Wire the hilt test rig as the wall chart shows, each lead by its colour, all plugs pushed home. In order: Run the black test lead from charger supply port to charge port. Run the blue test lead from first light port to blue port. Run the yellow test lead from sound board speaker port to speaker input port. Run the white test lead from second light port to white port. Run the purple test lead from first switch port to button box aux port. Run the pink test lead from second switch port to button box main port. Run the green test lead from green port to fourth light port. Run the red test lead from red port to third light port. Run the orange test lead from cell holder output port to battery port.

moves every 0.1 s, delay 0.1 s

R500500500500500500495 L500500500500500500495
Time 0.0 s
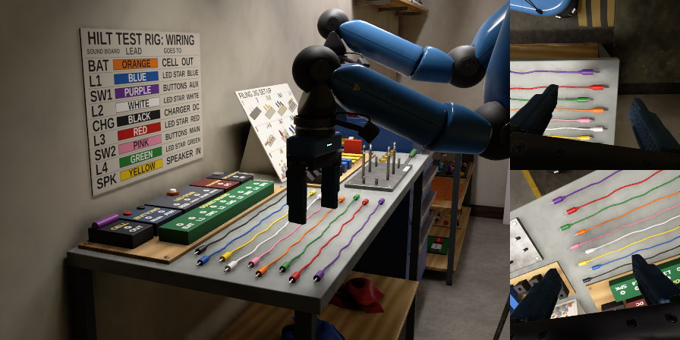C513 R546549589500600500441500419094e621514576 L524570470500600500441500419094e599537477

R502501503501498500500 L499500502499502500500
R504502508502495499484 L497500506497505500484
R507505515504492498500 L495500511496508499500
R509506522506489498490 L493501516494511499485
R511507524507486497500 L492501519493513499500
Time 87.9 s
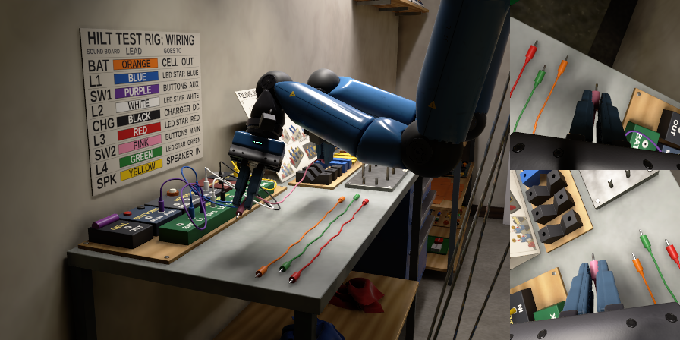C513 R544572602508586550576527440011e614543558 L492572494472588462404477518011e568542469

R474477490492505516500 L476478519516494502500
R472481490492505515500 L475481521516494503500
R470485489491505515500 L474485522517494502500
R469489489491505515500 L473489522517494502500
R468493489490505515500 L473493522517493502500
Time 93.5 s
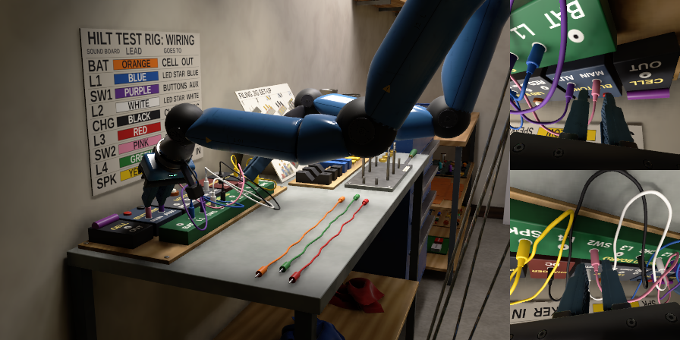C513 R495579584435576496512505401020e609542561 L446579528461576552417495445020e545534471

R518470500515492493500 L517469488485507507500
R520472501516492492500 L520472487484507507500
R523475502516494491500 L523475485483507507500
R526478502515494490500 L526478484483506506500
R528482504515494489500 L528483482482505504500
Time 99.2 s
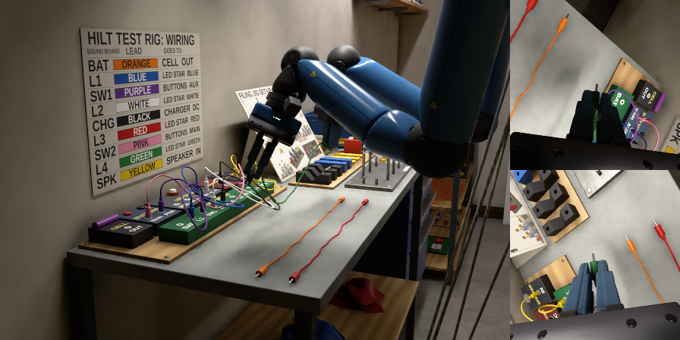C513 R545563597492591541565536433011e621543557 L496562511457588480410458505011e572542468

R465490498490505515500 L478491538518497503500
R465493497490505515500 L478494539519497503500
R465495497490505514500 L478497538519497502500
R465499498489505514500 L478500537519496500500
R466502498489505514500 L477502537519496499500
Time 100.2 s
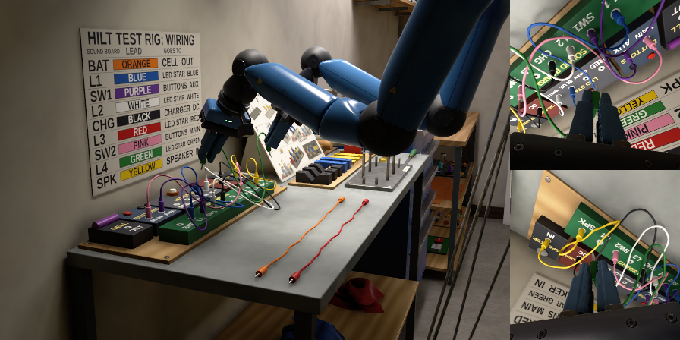C513 R507564594451587508530526408011e606541563 L470563552456583533413469462011e555536482

R477524500487508511500 L480523530517494493500
R483526501487508510500 L484525524516493493500
R489525501487508509500 L488526517515492493500
R495522501489507508500 L492525510512493494500
R499518501493505506500 L496521504508495495500
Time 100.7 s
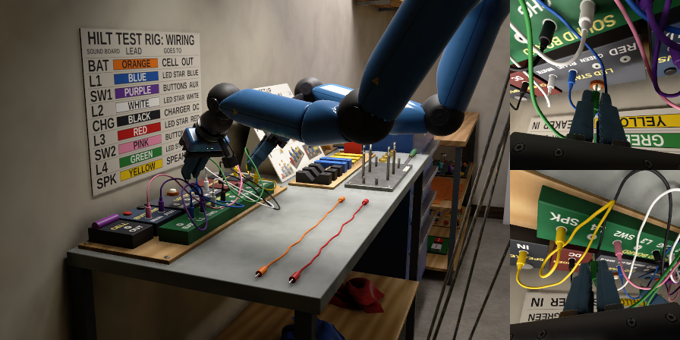C513 R496577594436577495513504401011e606541565 L460576566460576552417494445011e547531486

R500513500497502503500 L499516501504498497500
R500509499 L500511500
L500506500
R501502500
hold
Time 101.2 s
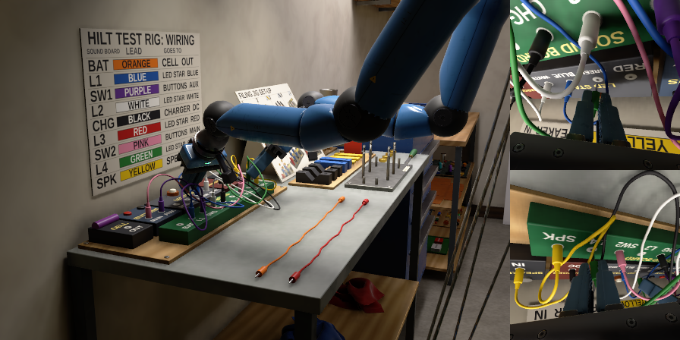C513 R496582595433574494510500400011e608541564 L459582567461574555418500442011e545531486

hold
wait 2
R497498494
R494497490
R495500493
R499504498
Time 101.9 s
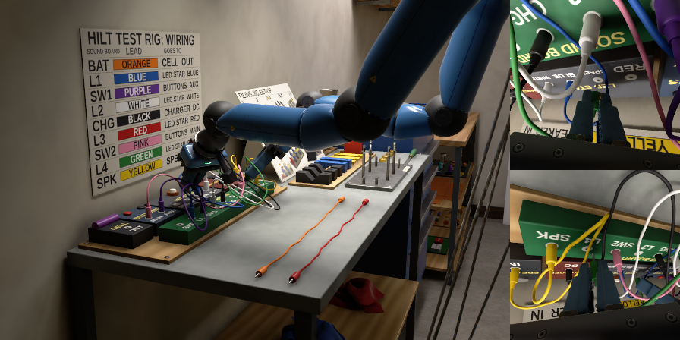C513 R495582592433574494510501400011e607541564 L459582567461574555418500442011e545531486

R502503502
R504501505
R504499506
R504499506
hold
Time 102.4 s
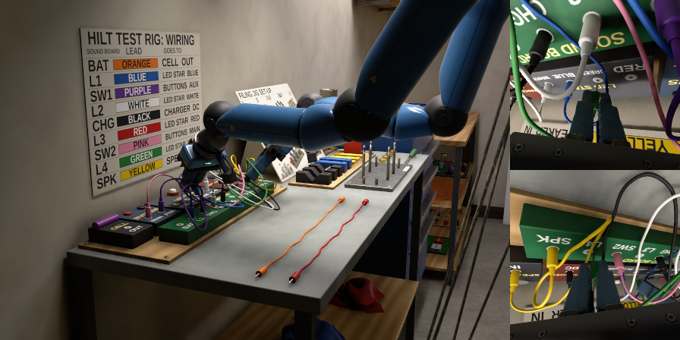C513 R495583594433574494510500400011e608541564 L459582567461574555418500442011e545531486

hold
hold
R500500500 L500502500
R500501501 L500505500
R500504501 L500506500
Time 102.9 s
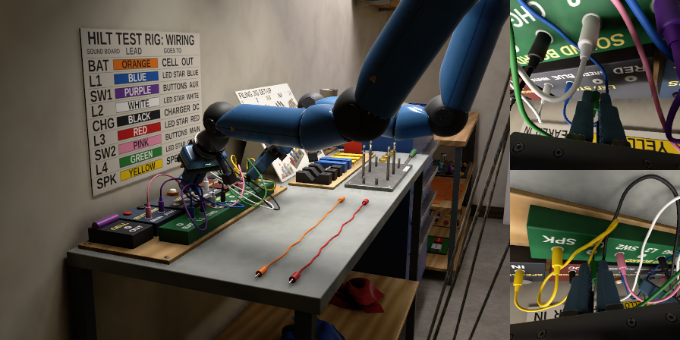C513 R496583594433574494510501400011e608541564 L459583567461574555418500442011e545530486

R500505500 L500505500
R500503500
hold
L500502500500500500500
hold
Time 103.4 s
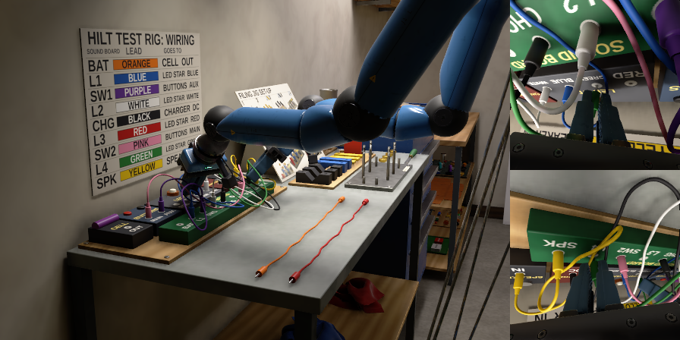C513 R496584595433574494510501400011e608541564 L459584567461574555418500442011e545530486

hold
R501507500499500499500 L501507499
R502513500500500498500 L501513499499500499500
R502517500500500497500 L501518499498500498500
R501518500500500496500 L501519499497500497500
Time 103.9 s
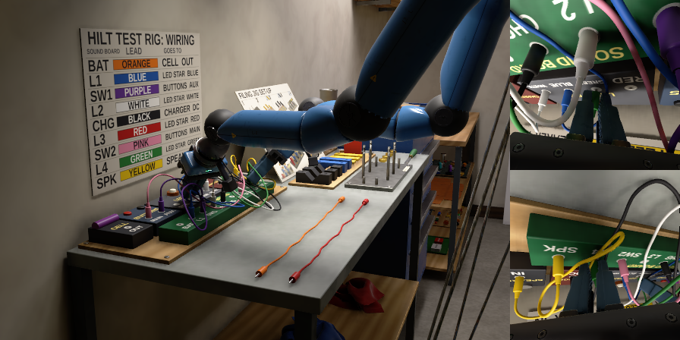C513 R496586595432573494510501400011e608541564 L459586567460573555419500442011e545530486

R501520500 L501520499496500497500
R500517500499500496500 L501517499
R500510500499500496500 L501512500498500498500
R499504500500500498500 L500505500499500498500
R499500500500500499500 L500501500
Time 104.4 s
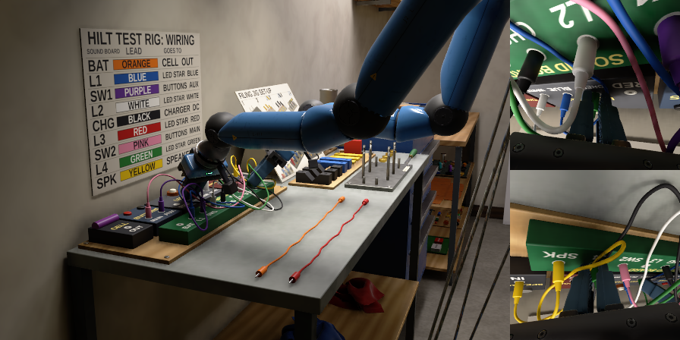C513 R496587595433574494509500400011e607541565 L459587567460574555419499442011e544530487

R499497500500500500500 L500498501500500499500
R499499500 L500500501
R499501500 L500502501500500500500
R499501500500500500500
hold
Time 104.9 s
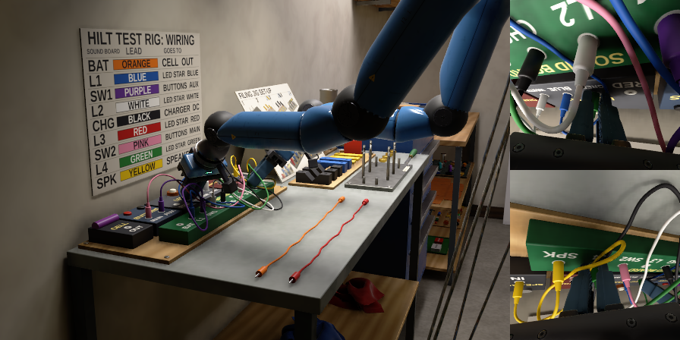C513 R496587595433574494509500400011e607541565 L459587567461574554419500441011e544530487

hold
R499501500500500500510 L500502500500501499510
R499501500500500500509 L500502500500501500509
L500502500500500500500
L500502500
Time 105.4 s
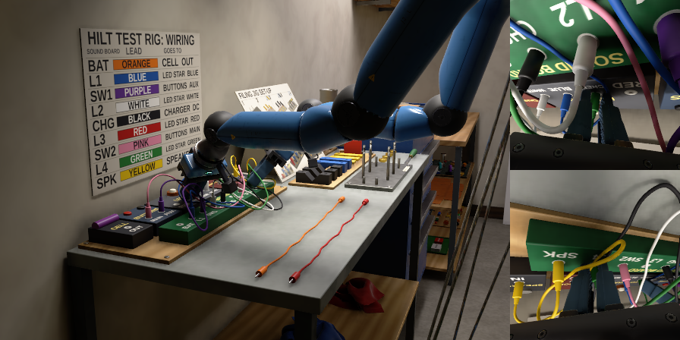C513 R496587595434575494509500400017e607541565 L460587567461574554418500442020e544530487

R500500499 L500501499
R504494500 L503492496
R508485500502499500500 L506481491499501500500
R512476500506497500500 L509470487496503504500
R514471498509495499500 L513463484493505507500
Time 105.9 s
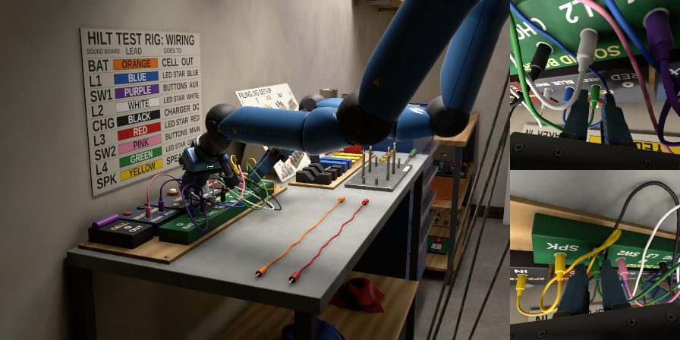C513 R498583595434575495511502401020e609541564 L461582564461575554418498443020e547532485

R515470497513494498500 L516463481490506509500
R516471496515494497500 L516466478488506510500
R516472496516494496500 L517471475486506510500
R518474497516494495500 L518475473485506509500
R521477496516495493500 L519480470485505508500
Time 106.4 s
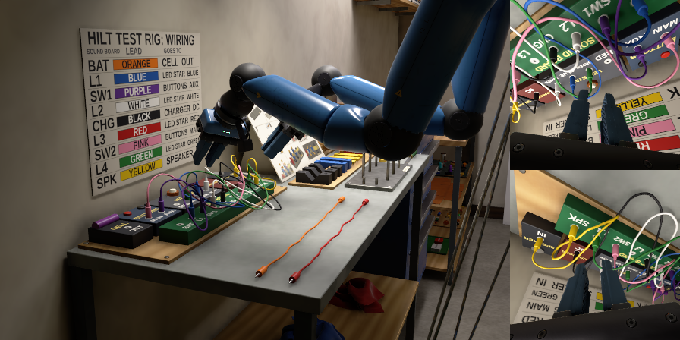C513 R507567593438578508522528407020e615543560 L470564552453578541415472456020e556537479

R523479495516496492500 L520483468484504508500
R525482496516496491500 L521487466483504507500
R527485496515497490500 L521490465483503505500
R529490496513498489500 L520493465482502503500
R530493496513498487500 L520496464481502502500
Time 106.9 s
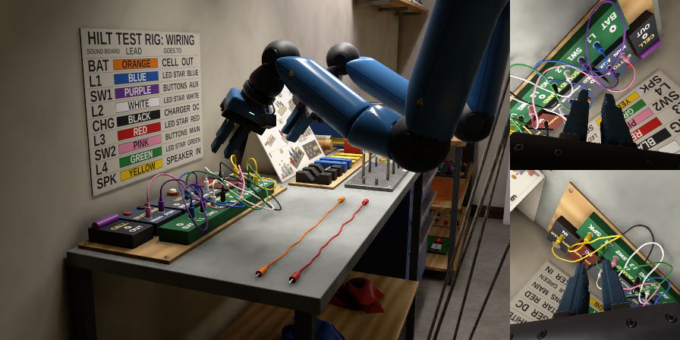C513 R521556591449582528535549420020e620543557 L482556534446582520417451474020e566541473

R530497496512497486500 L520499464481502501500
R530500496511497485500 L520502464482502499500
R531504496510498484500 L520504463482502497500
R532507497509498484500 L520505463482502497500
R531509497508498484500 L519508463482502496500
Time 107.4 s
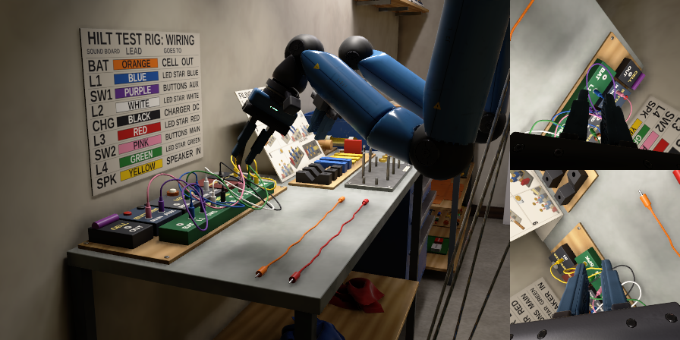C513 R539556589471585544553553434020e625544556 L493556514448585494415447495020e573543467

R530512497507498483500 L519510464482502495500
R529515497506498483500 L519512464482503494500
R528518497506498483500 L519514464482503494500
R527521498505497483500 L519517464483503494500
R526523498505497483500 L518520465483503493500
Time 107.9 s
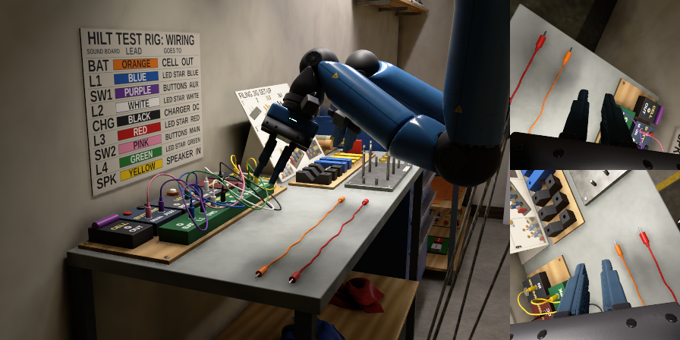C513 R555564588495584555571542443020e632544555 L504563494455584468411458516020e580544459

R523525497504497483500 L517523466483503492500
R520528497504496483500 L517526468484503492500
R517531499504496483500 L515530471484504492500
R514532499503496483500 L513533474484504492500
R509530499503496483500 L511533481485504492500
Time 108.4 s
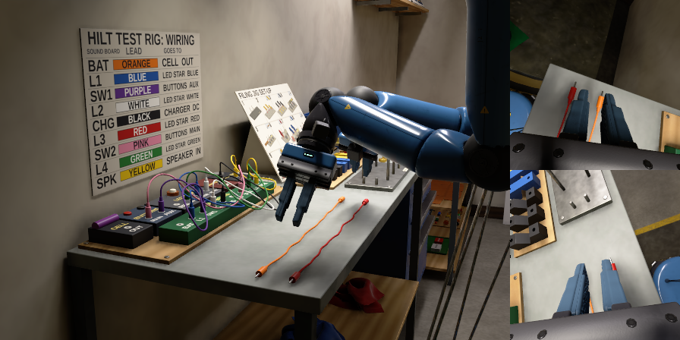C513 R566580587517576562585520451020e636543556 L513578476465576446407480532020e588543451

R506527498503495483500 L508532488486505492500
R503521499502496487500 L504527494489504493500
R501515500501497491500 L501519498492503495500
R500508500 L501510500
hold
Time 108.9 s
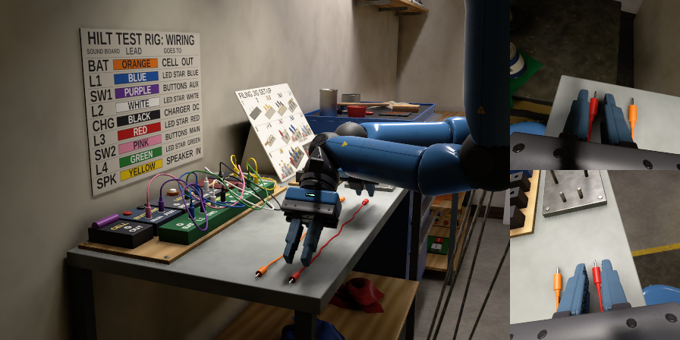C513 R569592587531567568591500458020e630544556 L516592471469567433409500541020e588543451

R501500499500500500500 L501500499500500500500
hold
R500501500 L500501500
R499507501 L499507501
R499514501 L498514502500501500500
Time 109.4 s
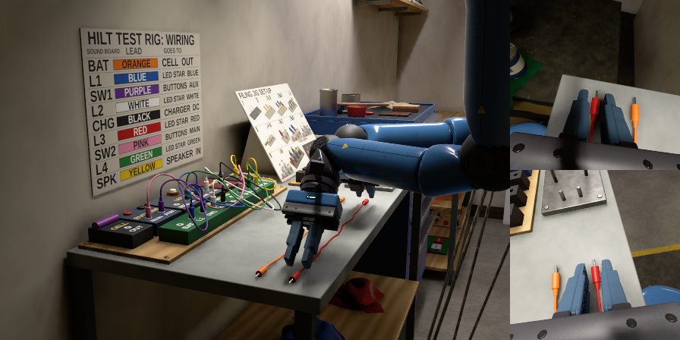C513 R569593587531567568591500458020e630544556 L517593471469567433409500541020e588543452

R500513500 L498513502
R500508499 L500508501
R500504500 L500504500
R500501500 L500501500
hold
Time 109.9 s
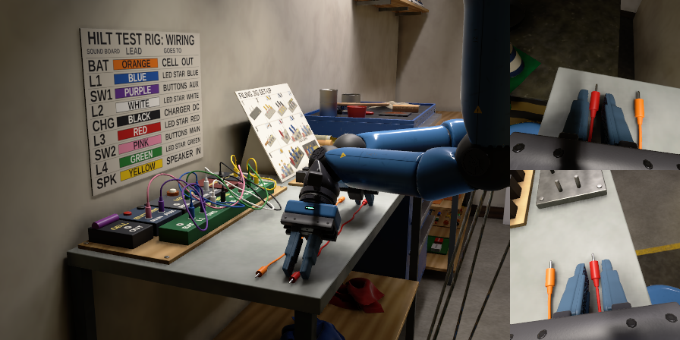C513 R569597587531567568591500458019e629544555 L516597472469567433409500542020e587543453

R500501500499501500480 L500501500500500500480
hold
R500501500500500500500
hold
hold
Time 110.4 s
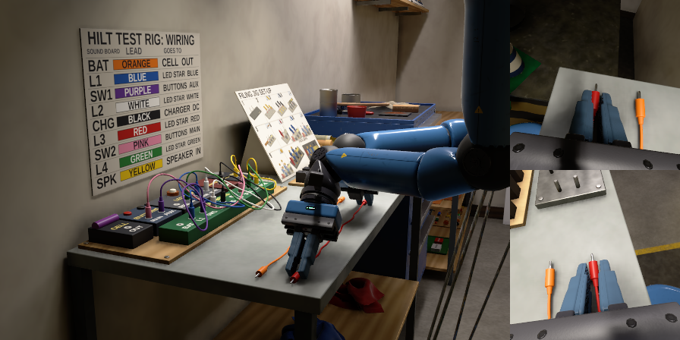C513 R569597586531567568591500458011e628544555 L516597472468567433409500542011e587543452

hold
hold
hold
R499494501499502505500 L498493501505499501500
R498485501498503510500 L497483501509497502500
R497475500498504514500 L497472503511496504500
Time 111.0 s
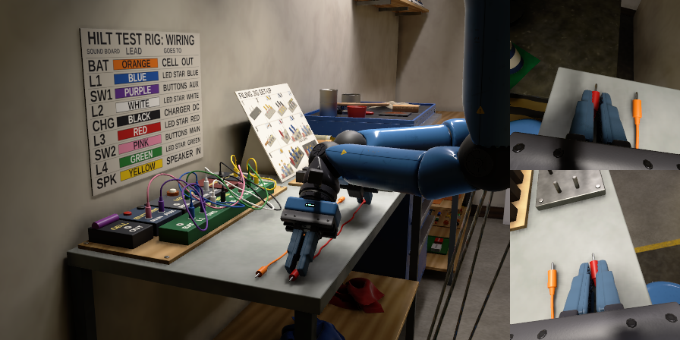C513 R568595587529569566590504456010e629544556 L516595472469570436409497541011e587543452

R495469499498506516500 L495465507513495505500
R491465498498506517500 L491461513515494505500
R485464498498505517500 L487462519515495504500
R479466497497505517500 L483466525515495504500
R474469496497505517500 L480470529515495504500
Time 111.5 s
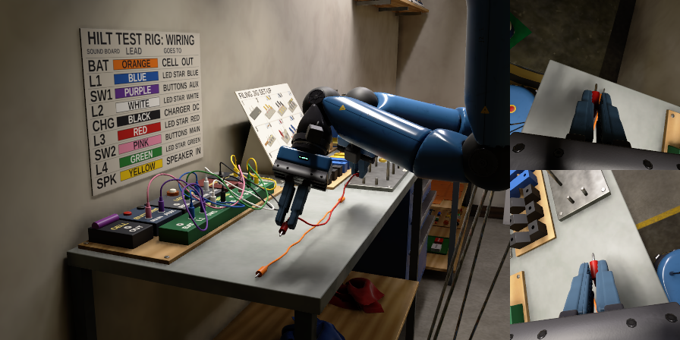C513 R563577586511579560580529447010e635543556 L511576479467582453406479529011e588543452

R471473495497505518500 L478474531515495504500
R470476494496504518500 L478478532516496503500
R469479494495504518500 L478481533516496503500
R466482494495504518500 L477484534516496503500
R465486493494504517500 L476488535516496502500
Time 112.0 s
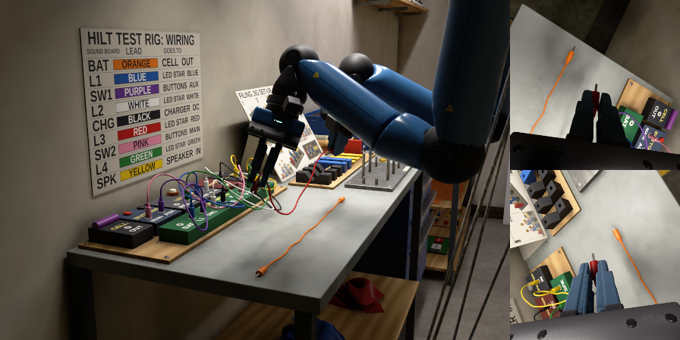C513 R546564582488584553561548437010e628544555 L498563497465590476406467512011e576543463

R465489493493503517500 L476491536517496502500
R464492494493503518500 L476493535517496502500
R464494493492503517500 L476494535516496501500
R465496493491503516500 L476496535516496500500
R465499494490503516500 L476499535517496500500
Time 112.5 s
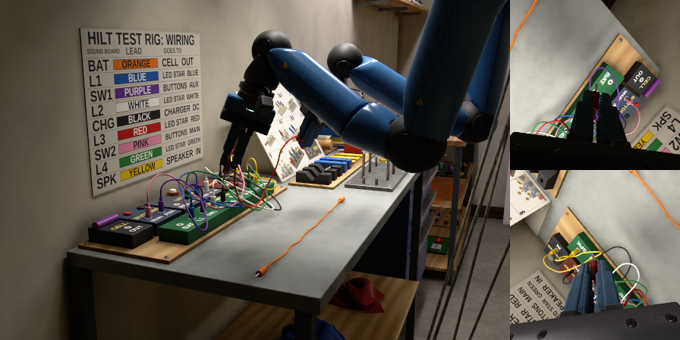C513 R526559578464583542539555426010e620543555 L484559516463593502407463493011e564541471

R465502494489503516500 L476502535517495500500
R465504494488504515500 L476504535516495499500
R466507494487504513500 L476506534516496498500
R466509495487504512500 L476509533516495497500
R467513495486505510500 L476512532516495497500
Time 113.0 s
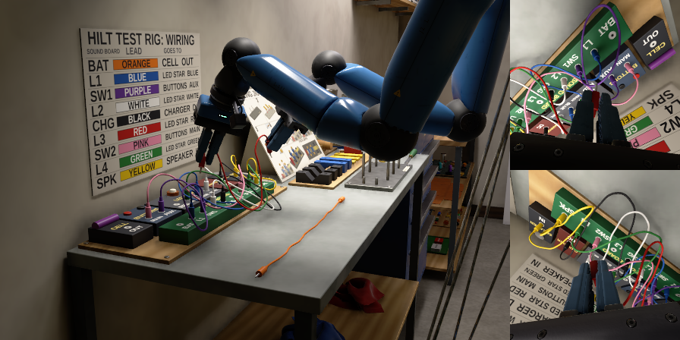C513 R507561575445579527519544412010e614543556 L471561536464589527408471474011e554537477

R468515496484505509500 L477515532516495497500
R470520497484506508500 L478519530516494496500
R473523497484507507500 L480522528515494496500
R479525498484508506500 L483525522515493496500
R486525500484508505500 L487526515514493495500
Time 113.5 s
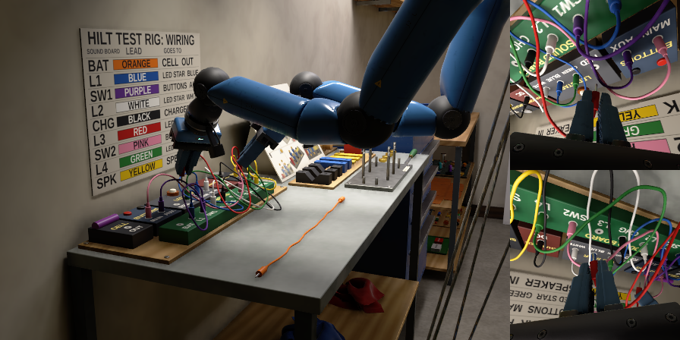C513 R490571573435575512503517402010e606541557 L458571552466581548410488457011e545532481

R492521501488507503500 L493524509512494496500
R496518500491506502500 L496520504508496498500
R499513500 L499515501504498499500
R501509500 L500511500
R501505500 L501506500
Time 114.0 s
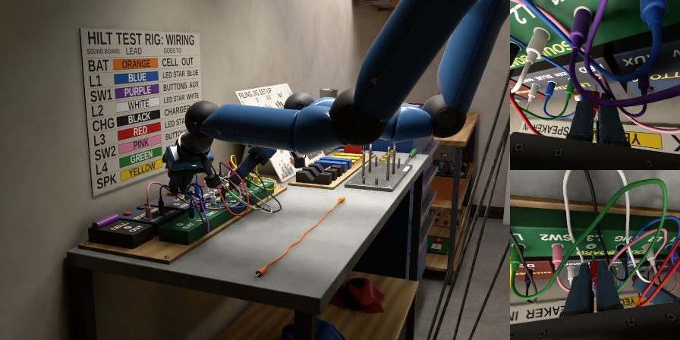C513 R486581573433574505492500400010e604541559 L454581556466574558414500449011e543531481

hold
hold
hold
R500502500 L500503500
R500504500 L500505500
R500505500 L500506500
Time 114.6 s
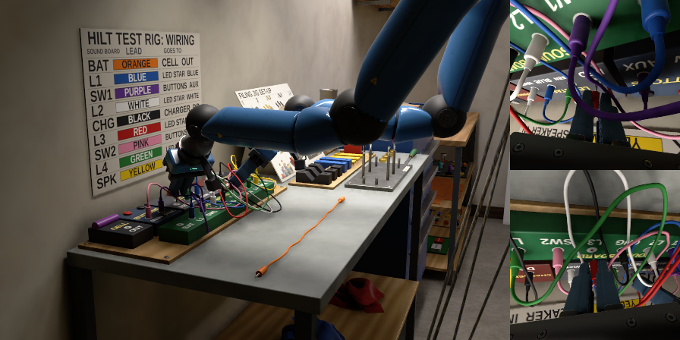C513 R486582573433574505492500400010e605541559 L454583556466574558414500449011e543531481

R500506500 L500505500
L500503500
hold
hold
hold
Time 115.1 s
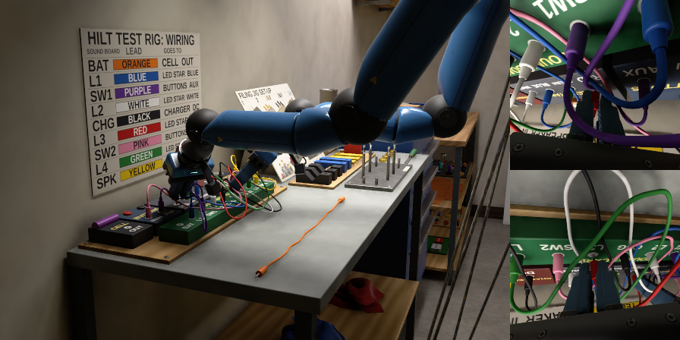C513 R486584573433574506492501400010e605541559 L454584556466574558414500449011e542531481

R501507500 L501508499
R501514500499500499500 L501514498499500499500
R501517499499500497500 L501518498498500498500
R501518499499500496500 L501520499496500498500
R500520500499500495500 L501521499496500497500
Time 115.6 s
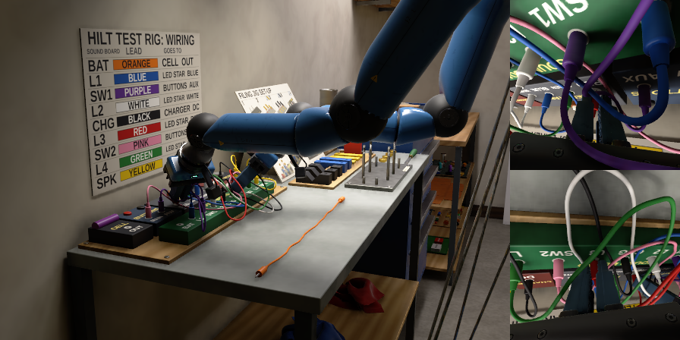C513 R486586573432573506492500400010e604541559 L455587556465574558414499449011e542530482

R500518500 L500517499
R500510499 L500511499
R500504499499499498500 L500504500499500499500
R499499500500499499500 L500500500
R499497500500500500500 L500497500500500500500
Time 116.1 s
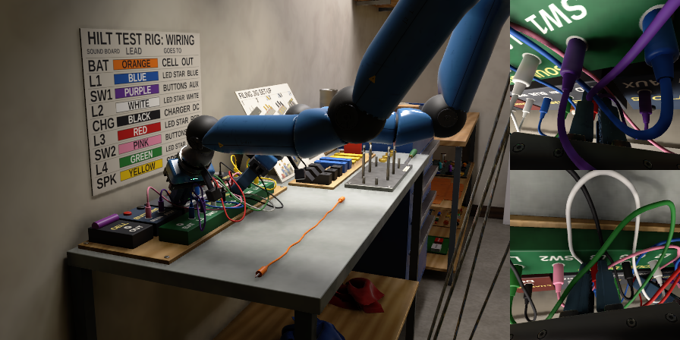C513 R486587573433574505492500400010e604541559 L454588556466574557414500449011e542530482

R499498499 L500498500
R499500499 L500500500500500500500
R499501499500500500500 L500501500
hold
hold
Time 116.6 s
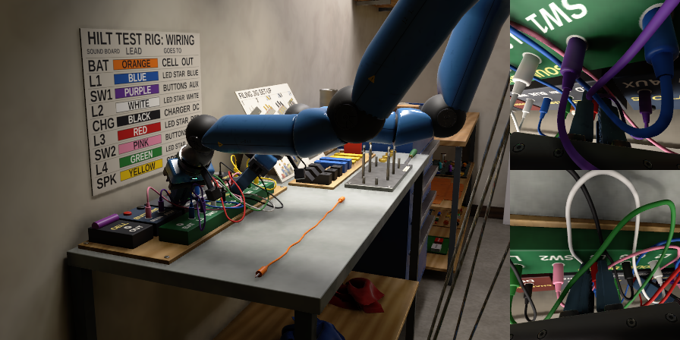C513 R486587573434575506492501400010e604541559 L454588556466575557414500449011e542530482

hold
R500501499499500500510 L500501500500500500510
L500501500500500500509
hold
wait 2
R500501500
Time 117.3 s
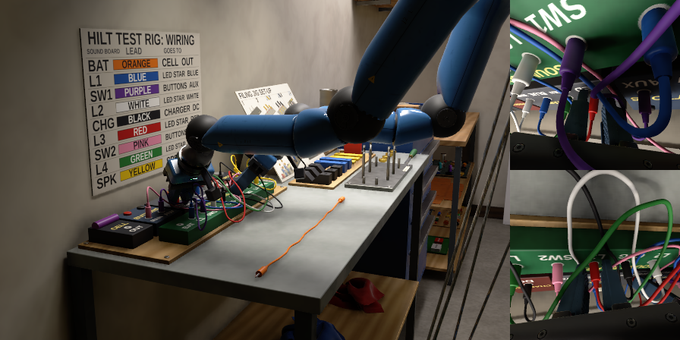C513 R486587573434575506492500400020e604541559 L454588556466575557414500449020e542530482

R501500500 L500499499
R504493500500499500500 L502492496
R508485499501499500500 L504482492499501500500
R511476498505497498500 L507472489495503502500
R513470498509494496500 L509466487492504504500
R514469498511492494500 L511466485489505504500
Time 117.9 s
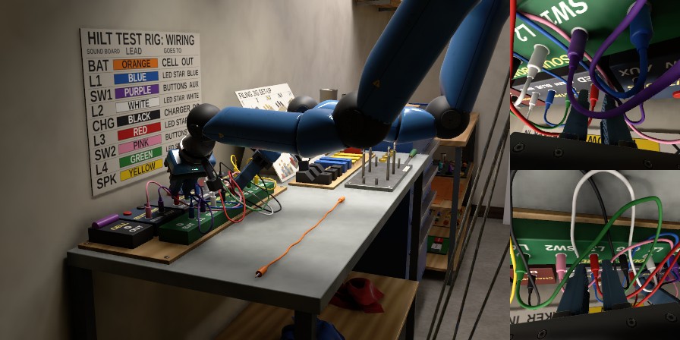C513 R489581573435575506494503400020e607541558 L456581553467576555413497451020e545533480

R514470499513491493500 L511468484486506504500
R514472501514492492500 L512471483485507505500
R516474502514492491500 L513474480485507505500
R520475503514492491500 L515477477485506504500
R522477504513493490500 L517480474484505503500
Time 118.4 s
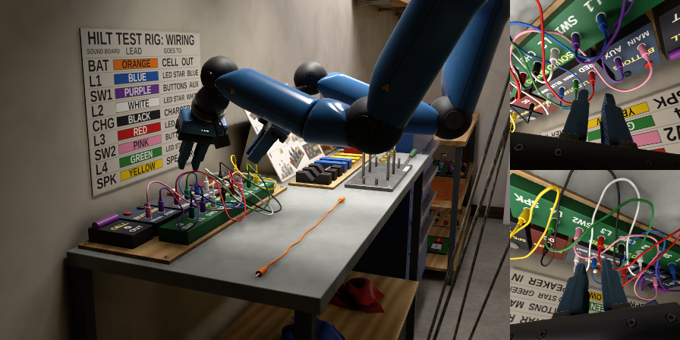C513 R498565573443581516512527404020e607541557 L463564543465585539409479464020e549535479

R524482506513494489500 L518484472484505503500
R526485508513494488500 L518488471484505503500
R528489509512494487500 L518492470484505502500
R528493510511495486500 L518495469484505501500
R528497510511495485500 L518498469483504500500
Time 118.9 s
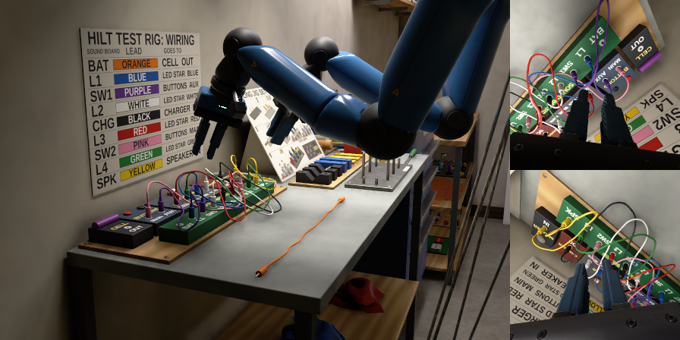C513 R512556577458586530531545416020e608542556 L473556528463591516408466481020e554537477

R529499510510495485500 L518500469483504500500
R530503511509496485500 L518503468483504499500
R530506511509496485500 L518506468483504499500
R529509511508495484500 L518508468484504499500
R528512511507495483500 L518510468484504498500
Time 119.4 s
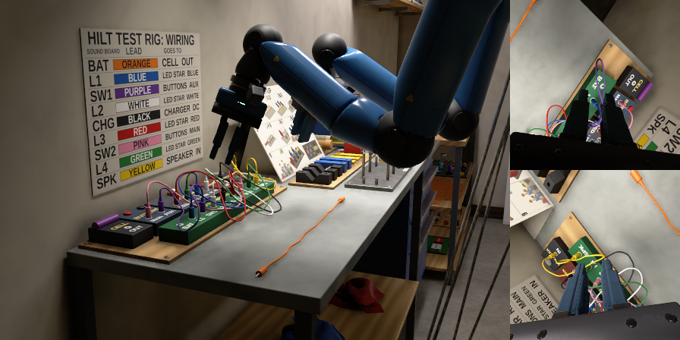C513 R528556583479587543551548429020e611542556 L483556510464593490407463500020e561540474

R528515511507496483500 L517513468483504497500
R527517510506495484500 L517516469484504497500
R525520509506495484500 L517519471484505497500
R524523509506495483500 L516521472484505496500
R522525508505495483500 L515524473484504496500
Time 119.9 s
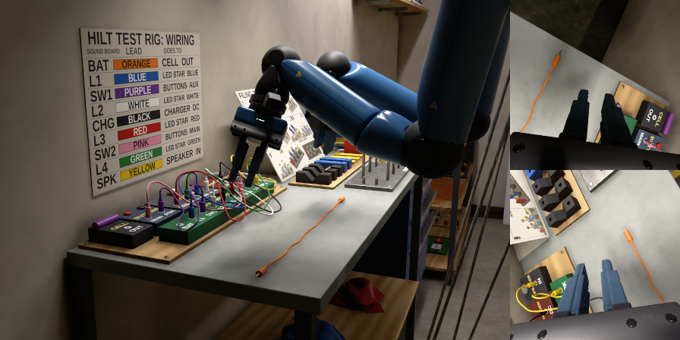C513 R543565589501584554571537440020e617543556 L493564493466588466406471518020e571542467

R519528507504495484500 L514527474485504496500
R516530506504494484500 L513531477485505496500
R513531505504494484500 L511533481485505496500
R510530503504494484500 L508532487485505495500
R506527501503494484500 L505530492486505495500
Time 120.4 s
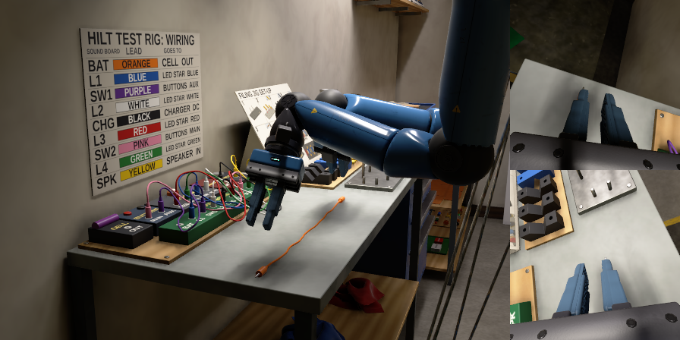C513 R553581593521575562586517451020e620543555 L501580480469577444407487533020e579544460

R503522500502495487500 L503524496489504496500
R501516500501496491500 L501517499492503498500
R501508500 L501509500496502499500
R500501500500500499500
hold
